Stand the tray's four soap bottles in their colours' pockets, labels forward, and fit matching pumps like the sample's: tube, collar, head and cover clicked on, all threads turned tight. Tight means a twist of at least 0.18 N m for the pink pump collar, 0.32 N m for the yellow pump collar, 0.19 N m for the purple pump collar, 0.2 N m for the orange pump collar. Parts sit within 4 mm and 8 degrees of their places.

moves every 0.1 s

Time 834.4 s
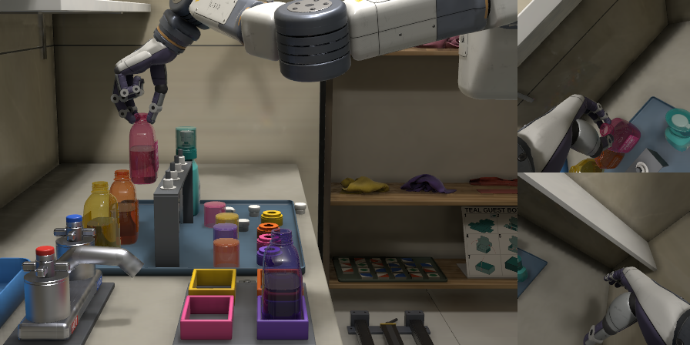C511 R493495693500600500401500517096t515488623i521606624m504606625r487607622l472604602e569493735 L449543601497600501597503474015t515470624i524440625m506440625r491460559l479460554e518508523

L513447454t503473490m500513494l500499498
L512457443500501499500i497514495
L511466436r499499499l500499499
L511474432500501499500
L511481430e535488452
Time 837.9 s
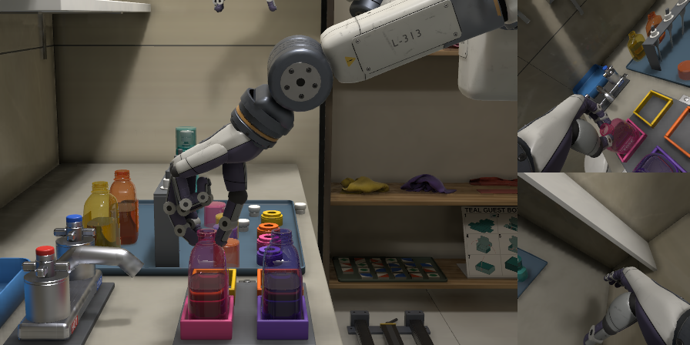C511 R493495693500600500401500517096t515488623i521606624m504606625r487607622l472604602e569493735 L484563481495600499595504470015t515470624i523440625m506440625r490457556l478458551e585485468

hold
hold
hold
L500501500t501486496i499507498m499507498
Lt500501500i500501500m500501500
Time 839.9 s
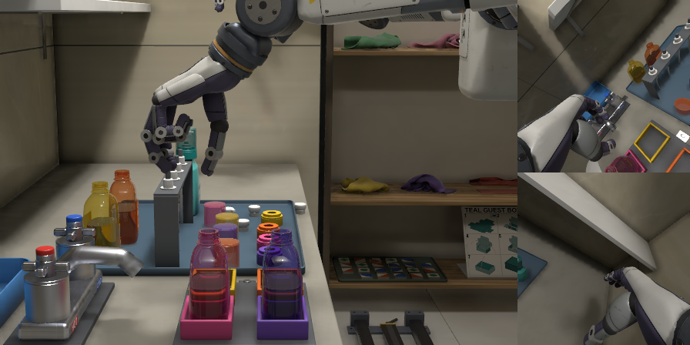C511 R494495693500600500401500517096t515488623i521606624m504606625r487607622l472604602e569493735 L478545500495600499595504469037t515479624i524428626m506427626r490460566l479461560e580487469

L471497567501502499500e454528511
L471501568500502499500e450525516
L470503568500502499500
L470505568500502500500
L471507568501502500500
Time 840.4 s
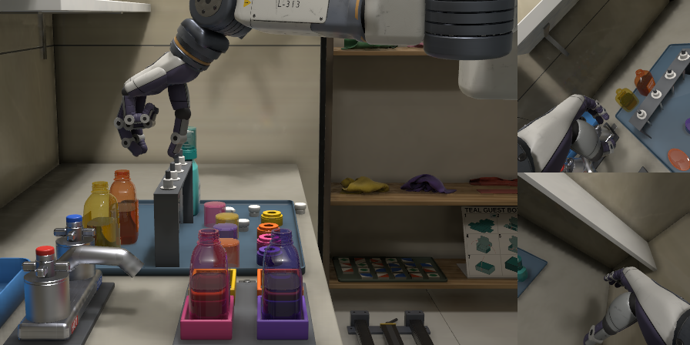C511 R494495693500600500401500517096t515488623i521606624m504606625r487607622l472604602e569493735 L463545535497600500594503465037t515479624i524428626m506427626r490460566l479461560e557499477

L471508567501502500500
L472509567501502500500
L471509567500502500500e452515544
L472511567500502500500
L474512561
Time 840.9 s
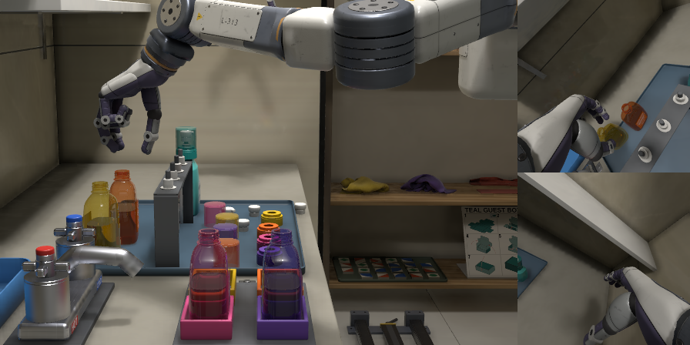C511 R493495693500600500401500517096t515488623i521606624m504606625r487607622l472604602e569493735 L449550566497600501593503462037t515479624i524428626m506427626r490460566l479461560e534508497

L478515552500501500500
L484515536
L491516520
L497514507
hold
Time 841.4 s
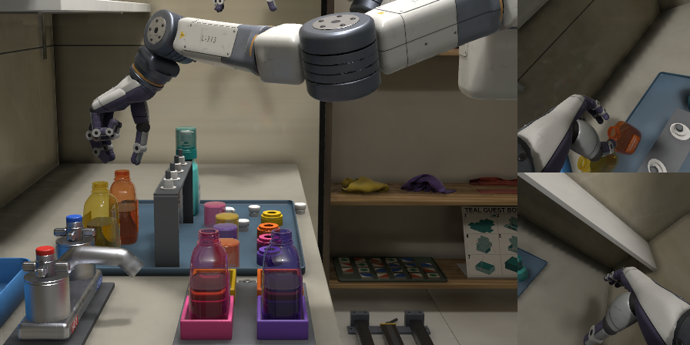C511 R493495693500600500401500517096t515488623i521606624m504606625r487607622l472604602e569493735 L444557579498600501592502462037t515479624i524428626m506427626r490460566l479461560e526513510

hold
hold
L500500500
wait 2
L500507500
L500513500t500495500i500506500m500506500
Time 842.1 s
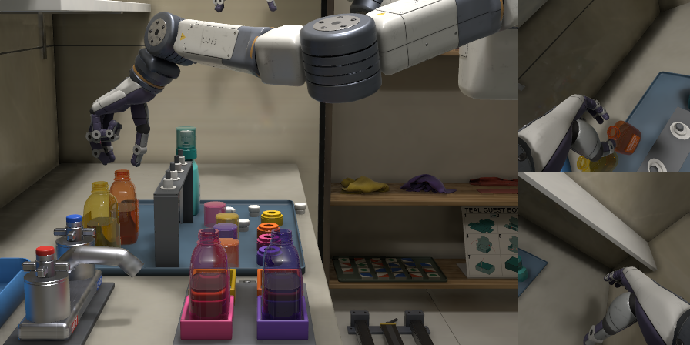C511 R494495693500600500401500517096t515488623i521606624m504606625r487607622l472604602e569493735 L444557579497600501592503462037t515479624i524428626m506427626r490460566l479461560e526513510

L500518500
L500516500t500495500i500507499m500506499
L500511500t500496500i500507499m500506499
Lt500496500m500506500
L500501500t500496500i500504500
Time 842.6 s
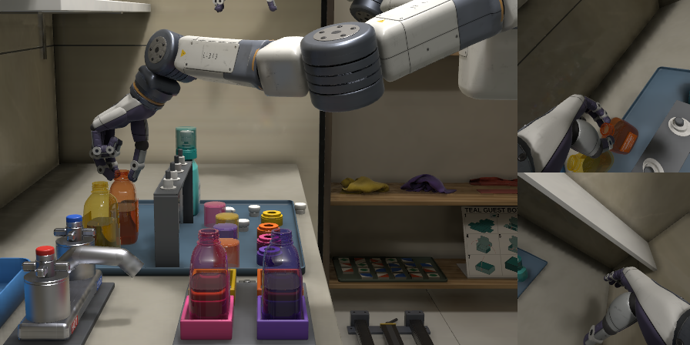C511 R493495693500600500401500517096t515488623i521606624m504606625r487607622l472604602e569493735 L444564579497600501592503462020t515472624i524437625m506437625r490460566l479461560e526516511

Lt500501500i500499500
Lt501490497i499504499m500504498r500500499l500500499
Lt502479493i498509497m499509495r500500497l501500497
Lt502479493
Lt501481494r500500497l501499497
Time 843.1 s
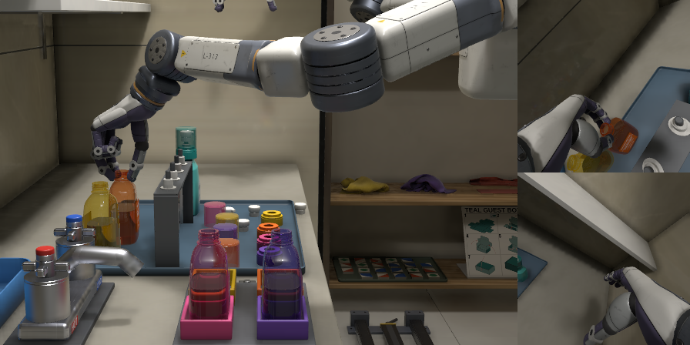C511 R493495693500600500401500517096t515488623i521606624m504606625r487607622l472604602e569493735 L444564579497600501592503462016t515470624i523439625m506439625r490460563l479461557e527516511

Lt501481494i499510497m500509496r500500497l501500497
L500495500t502480494r500500497l500500498
L500487500r500500497l500500498
L501473499t503479493m500510496r500500497l500500498e498486495
L503457497t503476491i498511496m499511495l500499498
